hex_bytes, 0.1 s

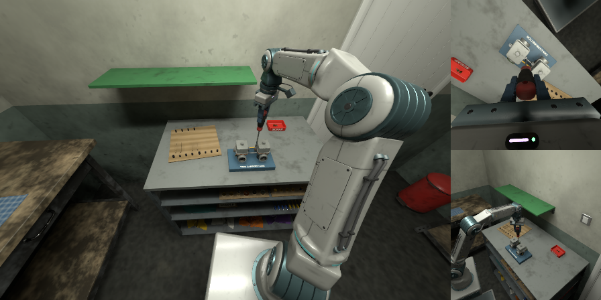R 161 376 557, -1 100 1, -66 0 -75, 31. Camera 672, 0 72 69, 100 0 0

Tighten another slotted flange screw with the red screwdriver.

80A7FA7F97EE7F356ECB2
